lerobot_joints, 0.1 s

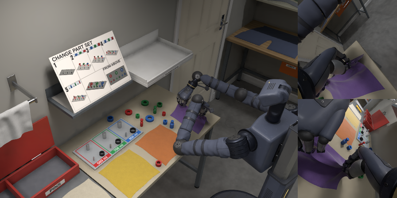R joints 77 1 -55 45 87 -81 -66, 640 54 84, 12 4 -99, -19 98 1, 0, tips 15 31 124, 21 44 124, 4 44 124, -12 47 121, -28 49 109. L joints 56 25 -48 106 68 -82 -17, 501 13 78, 12 0 -99, -19 98 -2, 0, tips 16 -46 123, 22 -55 126, 4 -42 123, -12 -47 122, -28 -49 109. Torso joints 580. Base. Camera -516 1280 1431, 62 -49 -62, -60 -80 4
{"right_j1.pos": 76.9, "right_j2.pos": 1.3, "right_j3.pos": -54.8, "right_j4.pos": 45.1, "right_j5.pos": 86.8, "right_j6.pos": -81.5, "right_j7.pos": -66.4, "right_grip.pos": 0, "right_thumb_x.pos": 15.5, "right_thumb_y.pos": 31.3, "right_thumb_z.pos": 123.7, "right_index_x.pos": 20.8, "right_index_y.pos": 44.4, "right_index_z.pos": 123.6, "right_middle_x.pos": 4.1, "right_middle_y.pos": 44.0, "right_middle_z.pos": 124.3, "right_ring_x.pos": -12.5, "right_ring_y.pos": 47.0, "right_ring_z.pos": 121.2, "right_little_x.pos": -27.6, "right_little_y.pos": 49.0, "right_little_z.pos": 109.4, "left_j1.pos": 56.0, "left_j2.pos": 24.7, "left_j3.pos": -47.7, "left_j4.pos": 106.4, "left_j5.pos": 68.3, "left_j6.pos": -82.4, "left_j7.pos": -17.5, "left_grip.pos": 0, "left_thumb_x.pos": 15.7, "left_thumb_y.pos": -45.9, "left_thumb_z.pos": 123.1, "left_index_x.pos": 22.1, "left_index_y.pos": -54.7, "left_index_z.pos": 126.0, "left_middle_x.pos": 4.5, "left_middle_y.pos": -42.4, "left_middle_z.pos": 123.1, "left_ring_x.pos": -12.1, "left_ring_y.pos": -47.1, "left_ring_z.pos": 121.9, "left_little_x.pos": -28.0, "left_little_y.pos": -49.3, "left_little_z.pos": 109.4, "t1.pos": 579.8, "forward.pos": 0.0, "left.pos": 0.0, "turn_left.pos": 0.0}

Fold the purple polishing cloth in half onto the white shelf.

{"right_j1.pos": 78.6, "right_j2.pos": 1.5, "right_j3.pos": -54.0, "right_j4.pos": 46.1, "right_j5.pos": 87.0, "right_j6.pos": -83.2, "right_j7.pos": -64.6, "right_grip.pos": 0, "right_thumb_x.pos": 16.7, "right_thumb_y.pos": 48.1, "right_thumb_z.pos": 118.4, "right_index_x.pos": 19.7, "right_index_y.pos": 37.1, "right_index_z.pos": 120.4, "right_middle_x.pos": 4.4, "right_middle_y.pos": 41.8, "right_middle_z.pos": 123.1, "right_ring_x.pos": -12.4, "right_ring_y.pos": 46.8, "right_ring_z.pos": 121.1, "right_little_x.pos": -27.0, "right_little_y.pos": 49.4, "right_little_z.pos": 109.3, "left_j1.pos": 58.2, "left_j2.pos": 24.2, "left_j3.pos": -46.9, "left_j4.pos": 107.1, "left_j5.pos": 69.8, "left_j6.pos": -84.6, "left_j7.pos": -15.7, "left_grip.pos": 0, "left_thumb_x.pos": 20.8, "left_thumb_y.pos": -80.3, "left_thumb_z.pos": 102.3, "left_index_x.pos": 19.0, "left_index_y.pos": -31.5, "left_index_z.pos": 114.3, "left_middle_x.pos": 4.9, "left_middle_y.pos": -35.8, "left_middle_z.pos": 118.6, "left_ring_x.pos": -12.1, "left_ring_y.pos": -47.0, "left_ring_z.pos": 121.9, "left_little_x.pos": -27.9, "left_little_y.pos": -49.3, "left_little_z.pos": 109.4, "t1.pos": 579.8, "forward.pos": 0.0, "left.pos": 0.0, "turn_left.pos": 0.0}
